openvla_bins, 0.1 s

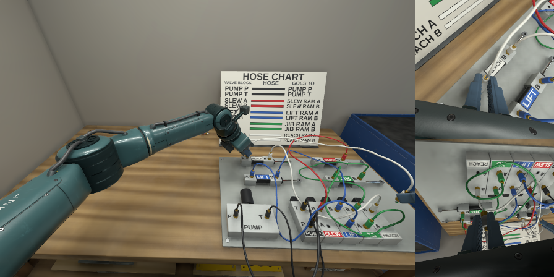R 431 125 383, -15 34 93, -97 15 -21, 10. L 134 46 627, 52 50 69, 49 49 -72, 11. Base. Head 0 34. Camera 1342, 0 -83 -56

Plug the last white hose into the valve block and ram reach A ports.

128 135 135 128 130 129 0 128 128 128 128 128 128 1 128 128 128 128 128
